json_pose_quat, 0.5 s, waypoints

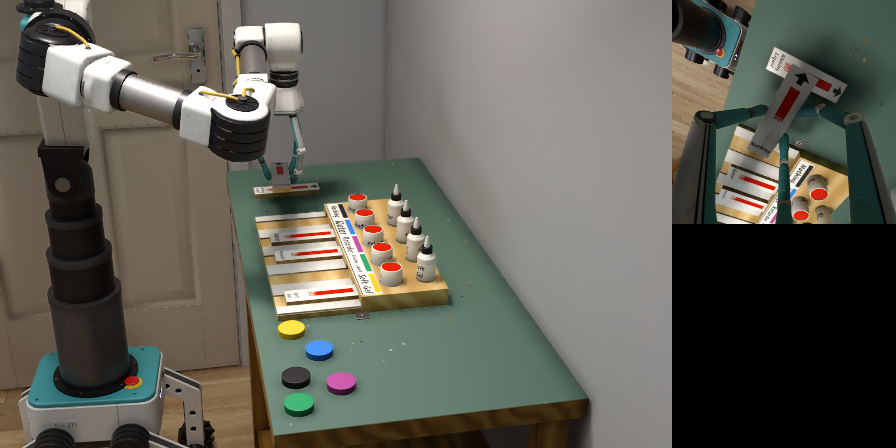R 465 -19 75, -3 0 -100, 100 0 -3, 46, tips 0 -33 199, 23 14 199, -24 15 199. Base. Camera 410 -1889 842, 8 90 -43, 100 -9 -1
{"arm": {"position": [0.465, -0.019, 0.075], "rotation": [0.008, -0.708, -0.706, 0.011], "gripper": 0.046, "thumb": [0.000, -0.033, 0.199], "index": [0.023, 0.014, 0.199], "middle": [-0.024, 0.015, 0.199]}, "base": [0.000, 0.000, 0.000]}

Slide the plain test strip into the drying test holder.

{"arm": {"position": [0.468, -0.089, 0.075], "rotation": [0.005, -0.901, -0.433, 0.019], "gripper": 0.031, "thumb": [0.000, -0.019, 0.196], "index": [0.021, 0.005, 0.197], "middle": [-0.018, 0.004, 0.196]}}
